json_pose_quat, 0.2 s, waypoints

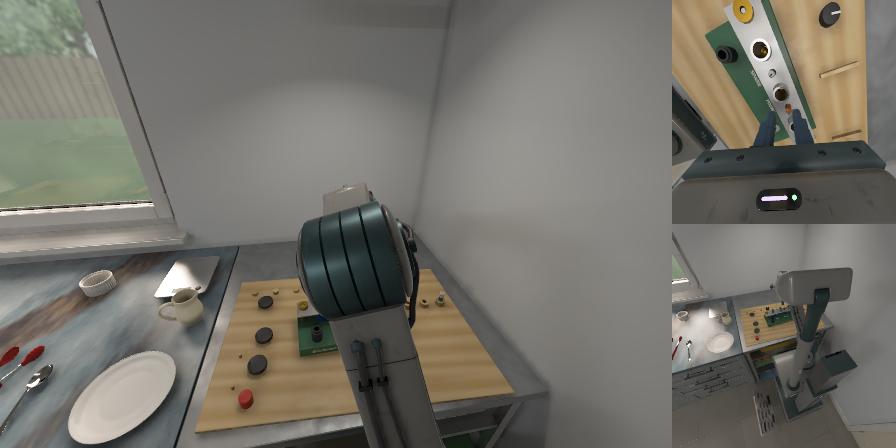R 538 8 1071, 1 -1 -100, 96 -28 1, 24. Base. Camera 13 136 1539, 87 -13 -48, -14 -99 0
{"arm": {"position": [0.538, 0.008, 1.071], "rotation": [0.005, 0.800, 0.599, 0.001], "gripper": 0.024}, "base": [0.000, 0.000, 0.000]}

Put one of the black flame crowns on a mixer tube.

{"arm": {"position": [0.525, 0.117, 1.062], "rotation": [-0.001, 0.800, 0.600, 0.000], "gripper": 0.071}, "base": [0.000, 0.000, -0.001]}
